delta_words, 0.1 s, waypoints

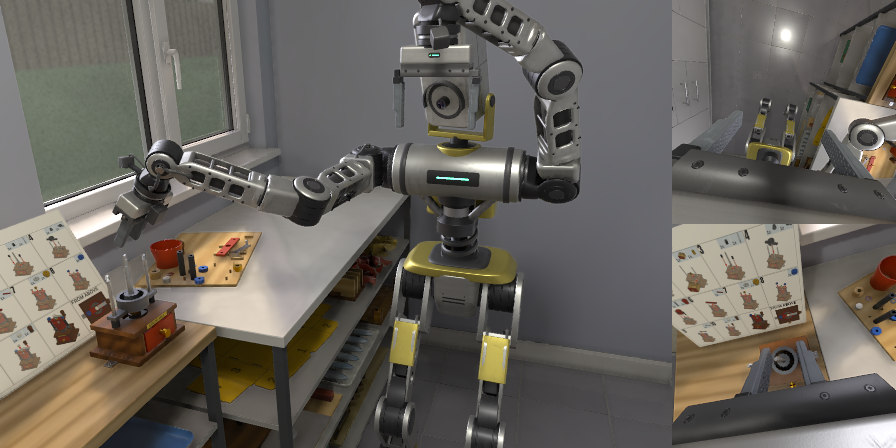R -444 381 1041, -54 81 20, 35 0 94, 35. L 163 139 906, 0 100 0, -93 0 36, 110. Base. Camera 624, -1 33 94, 100 3 0

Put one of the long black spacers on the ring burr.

R right 10 down 40 away 90 ccw 1 tipleft 1 close 2 L right 0 B500500500
